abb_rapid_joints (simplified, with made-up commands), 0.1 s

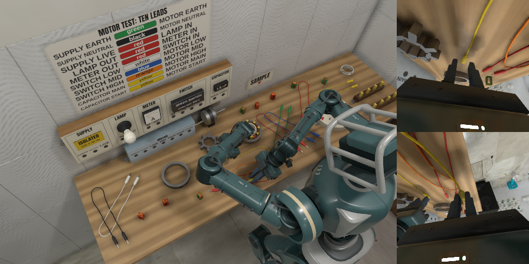R joints 86 5 -92 116 66 -60 34, 287 170 103, 8 56 -82, -99 14 -1, 11. L joints 92 30 -109 98 71 -102 149, 475 229 37, 10 57 -82, -99 17 0, 26. Torso joints 366. Base. Camera -96 646 1288, 49 -28 -83, -50 -87 -1
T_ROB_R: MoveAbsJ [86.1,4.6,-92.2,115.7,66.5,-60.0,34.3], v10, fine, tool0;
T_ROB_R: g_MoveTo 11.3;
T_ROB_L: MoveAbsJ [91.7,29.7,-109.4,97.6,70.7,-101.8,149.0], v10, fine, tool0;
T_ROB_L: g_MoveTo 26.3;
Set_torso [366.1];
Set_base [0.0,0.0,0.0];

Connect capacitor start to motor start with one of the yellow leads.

T_ROB_R: g_MoveTo 0.5;
T_ROB_L: MoveAbsJ [91.0,29.5,-109.4,97.4,70.5,-101.7,149.8], v40, fine, tool0;
